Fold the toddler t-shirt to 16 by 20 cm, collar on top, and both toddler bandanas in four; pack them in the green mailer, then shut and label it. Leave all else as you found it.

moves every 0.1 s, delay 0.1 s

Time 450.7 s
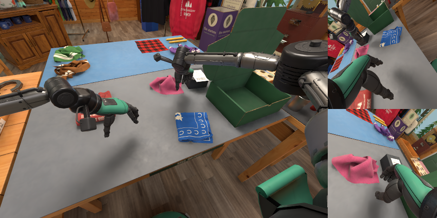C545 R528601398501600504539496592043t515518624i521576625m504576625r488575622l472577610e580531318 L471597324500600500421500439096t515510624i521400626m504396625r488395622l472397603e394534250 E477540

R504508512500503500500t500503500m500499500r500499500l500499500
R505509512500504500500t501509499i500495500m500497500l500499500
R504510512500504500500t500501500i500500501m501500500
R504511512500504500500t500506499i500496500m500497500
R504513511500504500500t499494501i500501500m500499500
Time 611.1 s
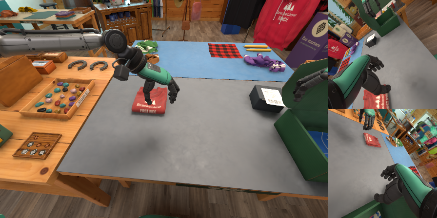C546 R599563317500600500437500578058t515510624i521583626m504583625r487584622l472586609e631529219 L494576336501600501402501482060t515491624i521416625m504415625r487415621l472413609e400517288 E506540

R463505508501506500500 L463493498499492501500
R461506509501507500500 L463494498500492500500
R460507510500507500500 L463495498500492500500
R457508510500507500500 L463496498500492500500e481503473
R456508511500507500500 L463497498499491501500
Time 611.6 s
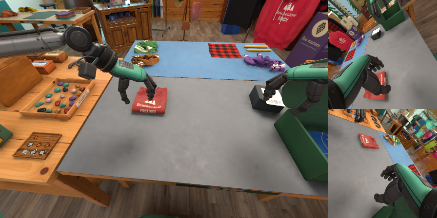C546 R582566321500600500446500584058t515510624i521583626m504583625r487584622l472586609e631529228 L478573335501600500405501469060t515491624i521416625m504415625r487415621l472413609e388520275 E506540

R454509511501509500500 L464498498499492501500
R453509512501510500500e492497538 L465499498500492500500
R451510513500510500500 L466500498500492500500
R451510514500510500500 L466500497500492500500
R450513515500510500500 L467500497500493501500
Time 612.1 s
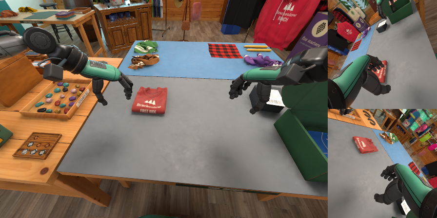C546 R558570328500600500460501592058t515510624i521583626m504583625r487584622l472586609e627529248 L460573334501600500410501456060t515491624i521416625m504415625r487415621l472413609e380524261 E506540

R450513516501511501500 L468500497500493501500
R449514517501510501500e472500549 L470500497499493500500
R450514517501510500500 L471500497499493500500
R451514517500510500500 L472499497500493500500
R451514517500510500500 L473499498500493501500
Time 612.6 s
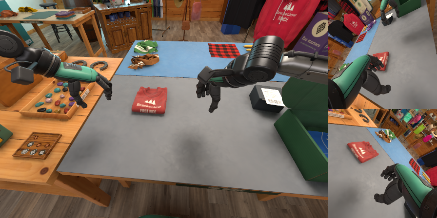C546 R533577336500600500477500597058t515510624i521583626m504583625r487584622l472586609e611529272 L444573332500600500416500445060t515491624i521416625m504415625r487415621l472413609e376529250 E506540

R452515517501509500500 L475500497500493500500
R454514517501508500500e456504533 L478500497500494500500
R457513516501508500500e456503528 L480500497500494500500
R459512515501508500500e455504524 L481499498500495501500
R462513514500507500500e458507519 L483500498500495501500
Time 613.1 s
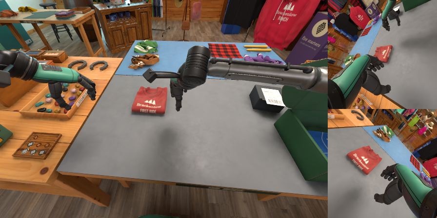C546 R510584345500600500492500600058t515510624i521583626m504583625r487584622l472586609e589532289 L433573331500600500423500436060t515491624i521416625m504415625r487415621l472413609e375532242 E506540

R465512514500506500500e460507515 L485500498500495500500
R470510512501505500500e465506511 L488500498500496500500
R474508510501504500500e469505508 L490499498500497500500
R485505506 L494499499
R494502502500501501500 L498499499500499500500
